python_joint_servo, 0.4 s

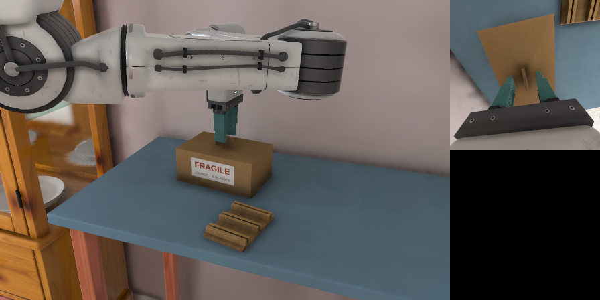R joints 55 87 -93 119 86 -89 -25, 810 -34 125, 0 0 -100, -100 3 0, 44. Torso joints 404. Base. Camera 8 -416 461, 83 40 -39, 43 -90 0
arm.servo_j([0.964, 1.512, -1.623, 2.070, 1.493, -1.555, -0.434])
arm.gripper.move(0.044)
torso.move(0.404)
base.move(0.000, 0.000, 0.000)

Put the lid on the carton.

arm.servo_j([1.000, 1.594, -1.507, 2.140, 1.622, -1.613, -0.402])
arm.gripper.move(0.093)
torso.move(0.403)
